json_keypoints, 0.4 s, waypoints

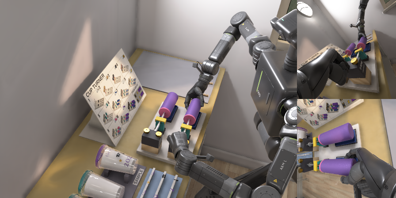R 297 -208 881, 4 94 -34, 65 -29 -71, 59, tips 8 8 124, 24 82 125, 6 81 125, -10 43 56, -22 41 51. L 419 82 918, 1 -55 -84, -4 84 -55, 0, tips 21 -44 80, 17 -50 125, 6 -43 75, -10 -40 67, -22 -39 60. Base. Camera 670 1135 2029, -8 -77 -63, -100 6 6
{"right": {"points": [292.5, -320.8, 922.0, 271.9, -197.0, 908.7, 322.8, -219.4, 853.2], "thumb": [8.2, 7.8, 123.8], "index": [24.4, 81.8, 125.2], "middle": [5.9, 80.9, 124.8], "ring": [-9.7, 43.0, 56.4], "little": [-21.7, 41.4, 50.8]}, "left": {"points": [417.4, 148.0, 1018.4, 418.2, 90.8, 912.4, 418.9, 74.1, 923.4], "thumb": [21.0, -44.2, 80.4], "index": [16.9, -49.8, 125.1], "middle": [5.9, -43.4, 74.6], "ring": [-9.7, -40.3, 66.5], "little": [-22.4, -38.7, 60.1]}, "base": [0.0, 0.0, 0.000]}

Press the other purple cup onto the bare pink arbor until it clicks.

{"right": {"points": [292.4, -322.9, 921.9, 266.3, -196.5, 914.8, 328.2, -223.8, 847.0], "thumb": [14.2, 0.8, 123.8], "index": [23.4, 91.2, 125.3], "middle": [5.9, 92.3, 124.8], "ring": [-9.6, 38.8, 64.2], "little": [-20.9, 38.8, 58.4]}, "left": {"points": [416.0, 144.9, 1004.4, 416.1, 91.1, 896.7, 417.0, 74.0, 907.1], "thumb": [21.1, -44.4, 79.9], "index": [19.9, -34.4, 118.0], "middle": [6.2, -43.4, 75.4], "ring": [-9.6, -40.1, 67.1], "little": [-22.8, -38.6, 60.8]}, "base": [0.0, -0.1, 0.000]}
